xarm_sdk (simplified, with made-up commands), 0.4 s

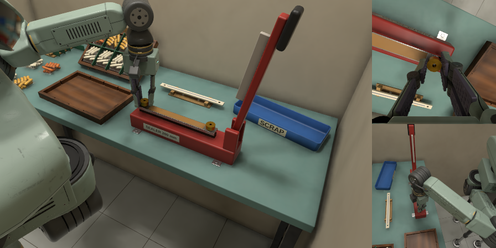R 556 184 95, 0 0 -100, -64 77 0, 24. Base. Camera 157 -396 577, 54 55 -64, 73 -68 3
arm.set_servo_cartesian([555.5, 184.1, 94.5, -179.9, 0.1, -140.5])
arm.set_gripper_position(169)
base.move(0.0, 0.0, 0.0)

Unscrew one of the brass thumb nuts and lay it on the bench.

arm.set_servo_cartesian([554.6, 183.9, 94.6, -180.0, -0.1, -88.5])
arm.set_gripper_position(116)
